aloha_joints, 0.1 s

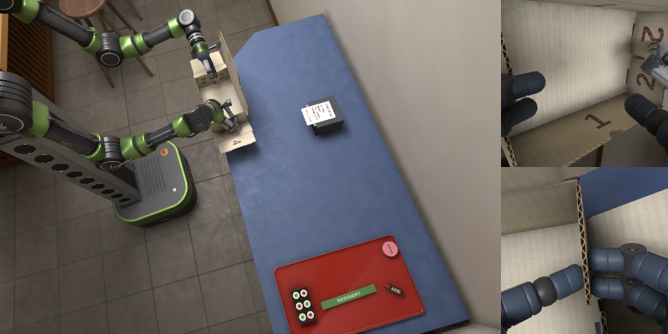R joints 3 5 100 41 -74 78, 618 -184 42, 56 -5 -83, -8 -100 0, 0, tips 0 -7 127, 12 10 130, -12 10 130. L joints -4 19 81 78 -87 94, 593 -4 95, 8 -62 -78, -7 -78 62, 63, tips 0 39 138, 12 -37 139, -12 -44 140. Torso joints 664. Base. Camera 569 -819 1137, 3 35 -93, 94 -33 -9
[-0.061, 0.333, 1.408, 1.357, -1.526, 1.645, 0.50, 0.000, 0.039, 0.138, 0.012, -0.037, 0.139, -0.012, -0.044, 0.140, 0.058, 0.083, 1.744, 0.716, -1.298, 1.360, 0.00, 0.000, -0.007, 0.127, 0.012, 0.010, 0.130, -0.012, 0.010, 0.130, 0.664, 0.000, 0.000, 0.000]

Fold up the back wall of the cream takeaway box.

[-0.057, 0.338, 1.331, 1.411, -1.526, 1.584, 0.58, 0.000, 0.040, 0.138, 0.012, -0.047, 0.142, -0.012, -0.053, 0.141, 0.056, 0.085, 1.754, 0.714, -1.306, 1.368, 0.04, 0.000, -0.011, 0.127, 0.012, 0.013, 0.130, -0.012, 0.013, 0.130, 0.663, 0.000, 0.000, 0.000]
